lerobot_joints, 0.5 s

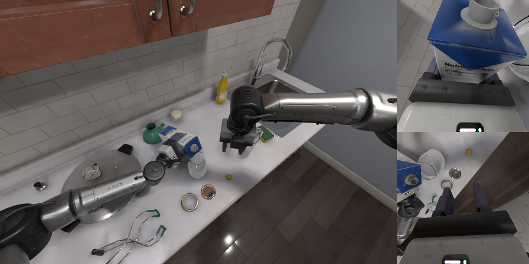R joints 109 46 -106 114 -78 83 -88, 469 -202 258, -1 0 -100, -45 -89 0, 42. L joints 72 25 -99 96 -33 -29 43, 607 -48 152, 70 -71 -10, -35 -21 -91, 67. Torso joints 513. Base. Head -15 50. Camera 234 -20 664, 62 -17 -77, -26 -97 0
{"right_j1.pos": 109.5, "right_j2.pos": 46.2, "right_j3.pos": -105.9, "right_j4.pos": 114.3, "right_j5.pos": -78.1, "right_j6.pos": 83.3, "right_j7.pos": -88.0, "right_grip.pos": 44, "left_j1.pos": 71.8, "left_j2.pos": 25.4, "left_j3.pos": -99.2, "left_j4.pos": 95.7, "left_j5.pos": -33.0, "left_j6.pos": -29.3, "left_j7.pos": 43.1, "left_grip.pos": 72, "t1.pos": 513.5, "forward.pos": 0.0, "left.pos": 0.0, "turn_left.pos": 0.0, "pan.pos": -15.2, "tilt.pos": 50.3}

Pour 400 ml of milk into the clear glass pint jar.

{"right_j1.pos": 109.5, "right_j2.pos": 46.2, "right_j3.pos": -105.9, "right_j4.pos": 114.2, "right_j5.pos": -78.1, "right_j6.pos": 83.3, "right_j7.pos": -88.1, "right_grip.pos": 44, "left_j1.pos": 71.9, "left_j2.pos": 25.7, "left_j3.pos": -98.4, "left_j4.pos": 96.3, "left_j5.pos": -31.4, "left_j6.pos": -28.3, "left_j7.pos": 44.1, "left_grip.pos": 68, "t1.pos": 513.6, "forward.pos": 0.0, "left.pos": 0.1, "turn_left.pos": 0.0, "pan.pos": -15.2, "tilt.pos": 50.3}
